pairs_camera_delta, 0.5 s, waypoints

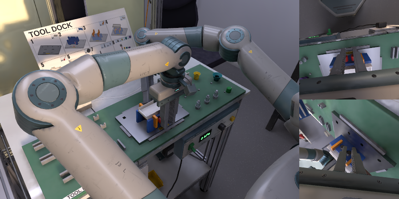R -4 6 861, 6 96 -28, 60 19 78, 15. L 60 75 777, -1 76 65, -79 39 -47, 22. Base. Camera 1485, 2 -76 -65

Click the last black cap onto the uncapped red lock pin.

R: position x=+5 y=+5 z=-6 rotation rx=+0.0 ry=+0.0 rz=-0.1 grip=-15 | L: position x=-3 y=-3 z=+3 | base forward=+0 left=+0 turn_left=+0.0
